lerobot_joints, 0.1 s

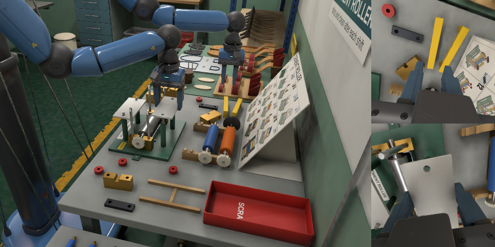R joints -34 24 80 0 -104 -56, 495 59 980, 0 0 -100, 100 0 0, 67. L joints 9 43 47 0 -90 87, 665 311 980, 0 0 -100, 99 11 0, 32. Torso joints 815. Base. Camera 745 -787 1467, -18 82 -54, 97 24 3
{"right_j1.pos": -33.5, "right_j2.pos": 23.9, "right_j3.pos": 80.2, "right_j4.pos": 0.0, "right_j5.pos": -104.2, "right_j6.pos": -56.3, "right_grip.pos": 71, "left_j1.pos": 9.3, "left_j2.pos": 43.1, "left_j3.pos": 47.3, "left_j4.pos": 0.1, "left_j5.pos": -90.3, "left_j6.pos": 87.0, "left_grip.pos": 34, "t1.pos": 814.7, "forward.pos": 0.0, "left.pos": 0.0, "turn_left.pos": 0.0}

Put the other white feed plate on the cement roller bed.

{"right_j1.pos": -33.6, "right_j2.pos": 23.9, "right_j3.pos": 79.4, "right_j4.pos": 0.0, "right_j5.pos": -103.4, "right_j6.pos": -56.2, "right_grip.pos": 58, "left_j1.pos": 9.3, "left_j2.pos": 43.1, "left_j3.pos": 47.3, "left_j4.pos": 0.1, "left_j5.pos": -90.3, "left_j6.pos": 87.0, "left_grip.pos": 34, "t1.pos": 814.7, "forward.pos": 0.1, "left.pos": 0.0, "turn_left.pos": 0.0}
